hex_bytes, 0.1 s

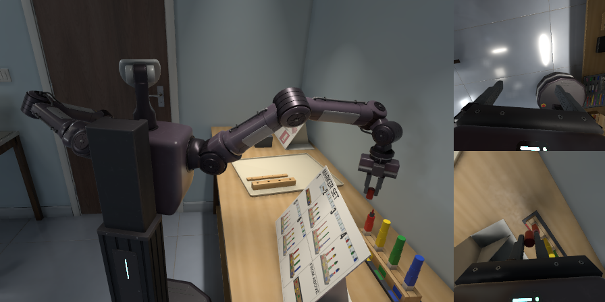R 501 501 808, 0 100 0, 89 0 -45, 21. L -574 703 1275, 0 100 0, 99 0 -17, 110. Base. Camera 706, 1 41 91, 100 -2 0

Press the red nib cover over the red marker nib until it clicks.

7B1857820800800800E4C800800800800800800000800800800
